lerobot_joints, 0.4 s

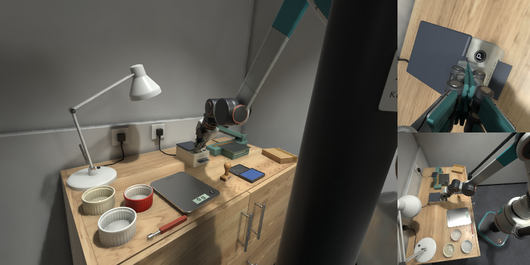R joints -28 41 148 -2 54 70, 673 334 101, 52 25 -82, -51 -68 -53, 0. Torso joints 75. Camera -148 302 385, 97 5 -25, 6 -100 7
{"j1.pos": -27.9, "j2.pos": 41.1, "j3.pos": 148.4, "j4.pos": -1.7, "j5.pos": 54.5, "j6.pos": 69.8, "grip.pos": 0, "t1.pos": 74.6}

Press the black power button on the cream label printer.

{"j1.pos": -28.0, "j2.pos": 42.4, "j3.pos": 149.4, "j4.pos": -2.0, "j5.pos": 54.4, "j6.pos": 70.3, "grip.pos": 0, "t1.pos": 74.3}
